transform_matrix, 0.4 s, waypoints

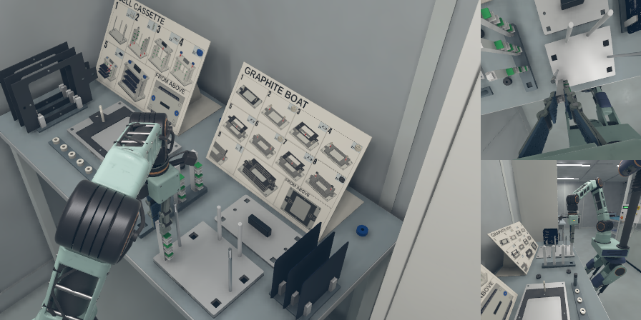R 333 166 149, -1 1 -100, 13 -99 -1, 17. Base. Camera -15 -565 1135, 44 56 -70, 79 -61 1
matrix: 0.992 0.130 -0.010 0.333 0.130 -0.992 0.008 0.166 -0.008 -0.009 -1.000 0.149; gripper: 0.017
base: 0.000 0.000 0.000

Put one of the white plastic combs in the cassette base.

matrix: 0.992 0.129 -0.009 0.333 0.129 -0.992 0.009 0.166 -0.008 -0.010 -1.000 0.146; gripper: 0.042
